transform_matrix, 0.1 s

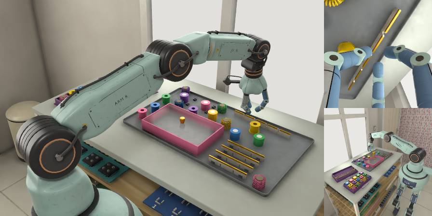R -162 -733 66, 1 -16 -99, -5 -99 16, 22, tips 0 -19 146, 16 10 146, -16 10 147. Base. Camera -659 304 737, 58 -63 -52, -75 -67 -2
matrix: 0.999 -0.051 0.005 -0.162 -0.049 -0.985 -0.165 -0.733 0.014 0.164 -0.986 0.066; gripper: 0.022; thumb: 0.000 -0.019 0.146; index: 0.016 0.010 0.146; middle: -0.016 0.010 0.147
base: 0.000 0.000 0.000

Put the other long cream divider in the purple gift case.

matrix: 0.999 -0.050 0.003 -0.160 -0.049 -0.985 -0.165 -0.733 0.012 0.165 -0.986 0.067; thumb: 0.000 -0.020 0.146; middle: -0.016 0.010 0.146
base: -0.046 -0.002 0.002
